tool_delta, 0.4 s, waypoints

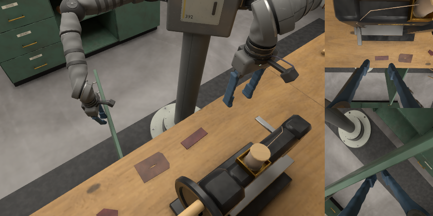R -265 940 656, 13 98 13, 5 12 -99, 15. L 229 511 443, 0 100 0, -89 0 -46, 56. Camera 1728, 2 79 61, 100 -2 0

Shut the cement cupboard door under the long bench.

R611478524503523511501 L500500500500500500500
